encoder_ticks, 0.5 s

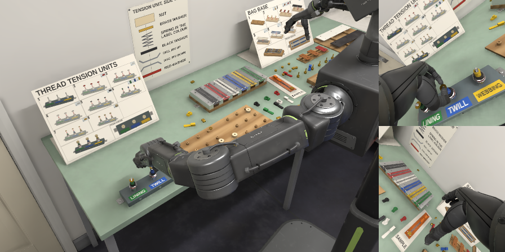R joints 34 91 -20 126 -103 71 -142, 442 -358 291, 0 0 -100, 100 0 0, 81, tips 13 -10 103, 18 89 104, 3 90 105, -11 90 102, -24 88 86. L joints 92 79 -120 94 87 -24 14, 504 423 74, -1 -13 -99, -100 9 0, 5, tips 15 -26 91, 15 -49 91, 5 -38 55, -8 -35 49, -18 -34 45. Torso joints 779. Base. Camera -157 873 933, 54 -53 -65, -72 -69 -4
2435,3080,1819,3481,872,2855,434,81,13,-10,103,18,89,104,3,90,105,-11,90,102,-24,88,86,3089,2946,686,3118,3037,1774,2206,5,15,-26,91,15,-49,91,5,-38,55,-8,-35,49,-18,-34,45,779,0,0,2048

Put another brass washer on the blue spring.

2435,3080,1819,3481,872,2855,434,81,13,-10,103,18,89,104,3,90,105,-11,90,102,-24,88,86,3076,2938,683,3109,3036,1789,2208,0,15,-29,89,16,-46,89,5,-37,55,-8,-36,49,-18,-34,45,779,0,0,2048
